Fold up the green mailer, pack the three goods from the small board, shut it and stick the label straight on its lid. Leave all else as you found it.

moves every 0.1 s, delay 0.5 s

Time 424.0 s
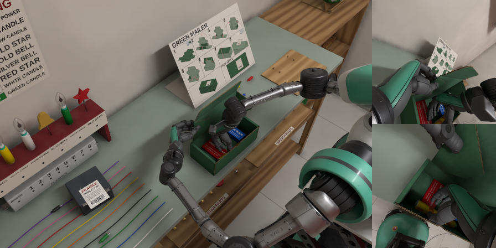C550 R539776444530590468438544565029t515525624i521569626m504569626r487570622l472572609e617726482 L511747449579516559560504420000t514458624i519444624m505443622r489444619l473443609e539743335

R497499503508502507500e501495505
R497498504508502507500
R497498505509503507500t500504499
R498498505509504507500t500506499
R498499504509504507500t501508499
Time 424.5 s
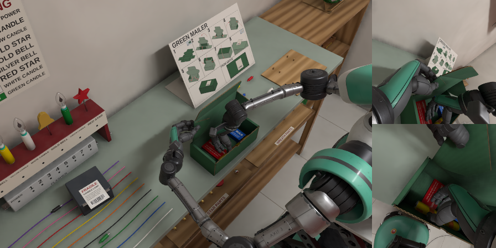C550 R538778445527592471437540567031t515523625i521569626m504569626r487570622l472572609e617727482 L511747449579516559560504420000t514458624i519444624m505443622r489444619l473443609e540743335

R498500504509504507500t501508499
R498501504509504507500t501509499
R498503504t501510498
R499504503503502502500t501511498
Rt501512498
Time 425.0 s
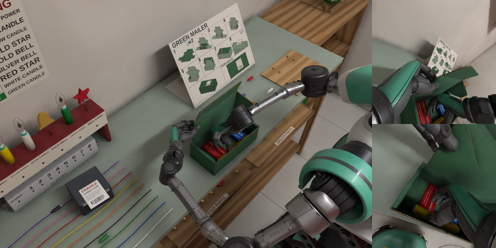C550 R536776447515597483437522574034t515520625i521569626m504569626r487570622l472572609e618725484 L511747448579516559560504420000t514458624i519444624m505443622r488444619l473443609e539743335

R499506502
Rt501510498
hold
R499506503504500502500
R499505503507500504500
